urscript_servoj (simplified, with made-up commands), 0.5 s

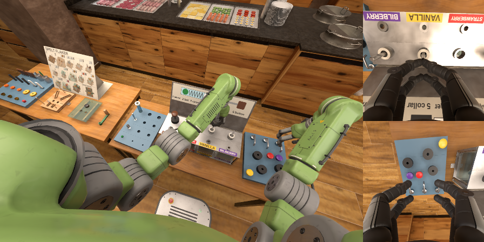R joints 24 -4 73 46 114 155 3, 492 -380 236, 0 0 -100, 4 100 0, 46, tips 18 -31 147, 18 31 146, -18 31 146, -18 -31 146. L joints -27 15 51 45 123 144 57, 534 -36 211, 0 0 -100, 4 100 0, 0, tips 18 3 145, 18 -8 147, -18 -5 147, -18 6 147. Torso joints 776. Base. Camera 98 19 830, 52 16 -84, 28 -96 0
right: servoj([0.4150, -0.0708, 1.2794, 0.8084, 1.9936, 2.6991, 0.0446])
right: rq_move(162)
right: set_thumb([0.018, -0.031, 0.147])
right: set_index([0.018, 0.031, 0.146])
right: set_middle([-0.018, 0.031, 0.146])
right: set_ring([-0.018, -0.031, 0.146])
left: servoj([-0.4724, 0.2596, 0.8971, 0.7849, 2.1459, 2.5163, 1.0019])
left: rq_move(255)
left: set_thumb([0.018, 0.003, 0.145])
left: set_index([0.018, -0.008, 0.147])
left: set_middle([-0.018, -0.005, 0.147])
left: set_ring([-0.018, 0.006, 0.147])
set_torso([0.776])
set_base([0.000, 0.000, 0.0000])

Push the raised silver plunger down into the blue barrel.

right: servoj([0.4146, -0.0730, 1.2861, 0.8059, 1.9904, 2.7028, 0.0417])
right: rq_move(161)
right: set_index([0.018, 0.031, 0.147])
right: set_middle([-0.018, 0.031, 0.147])
right: set_ring([-0.018, -0.031, 0.147])
left: servoj([-0.4586, 0.2444, 0.9634, 0.7559, 2.0984, 2.5705, 0.9400])
left: set_thumb([0.018, 0.013, 0.146])
left: set_index([0.018, -0.012, 0.146])
left: set_middle([-0.018, -0.012, 0.146])
left: set_ring([-0.018, 0.012, 0.146])
set_torso([0.775])
